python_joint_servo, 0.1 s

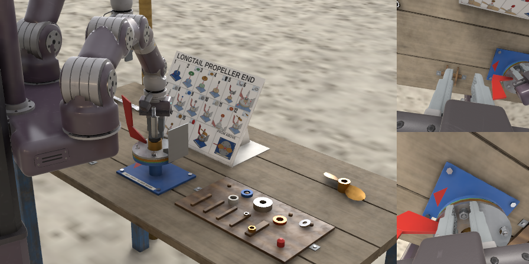R joints -49 69 20 46 0 45 -6, 408 205 106, 0 0 -100, 81 -58 0, 22. L joints 33 31 6 103 0 40 -18, 401 414 307, 0 0 -100, 26 -96 0, 30. Torso joints 856. Base. Camera -368 -1420 945, 45 79 -42, 87 -50 0
right.servo_j([-0.848, 1.199, 0.351, 0.807, 0.000, 0.786, -0.101])
right.gripper.move(0.022)
left.servo_j([0.582, 0.534, 0.102, 1.797, 0.000, 0.705, -0.316])
left.gripper.move(0.030)
torso.move(0.856)
base.move(0.000, 0.000, 0.000)

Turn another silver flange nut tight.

right.servo_j([-0.853, 1.184, 0.362, 0.823, 0.003, 0.767, -0.630])
